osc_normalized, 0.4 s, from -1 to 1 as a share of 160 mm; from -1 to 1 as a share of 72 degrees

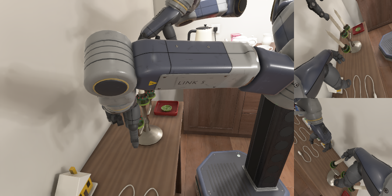R 458 262 1143, 0 0 -100, 99 14 0, 72, tips 15 3 125, 24 90 126, 6 90 126, -10 40 66, -22 39 59. L 536 397 1016, 0 0 -100, -22 97 0, 62, tips 15 -9 124, 24 -86 125, 6 -86 125, -10 -40 66, -21 -40 59. Base. Camera 465 731 1288, 7 -88 -48, -99 -2 -11

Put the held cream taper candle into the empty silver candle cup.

done
